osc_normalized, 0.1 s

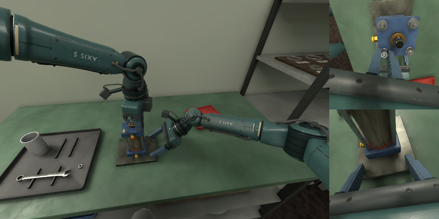R 493 -12 29, 0 79 -62, 100 -1 0, 85. L 468 27 165, -1 1 -100, 96 -28 -1, 14. Base. Camera 113 -12 501, 79 -10 -61, -13 -99 0

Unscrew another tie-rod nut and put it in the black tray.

[0.000, 0.000, 0.000, 0.000, 0.000, 0.000, -0.55, 0.000, 0.000, 0.000, 0.000, 0.000, 0.000, 0.83, 0.000, 0.000, 0.000]
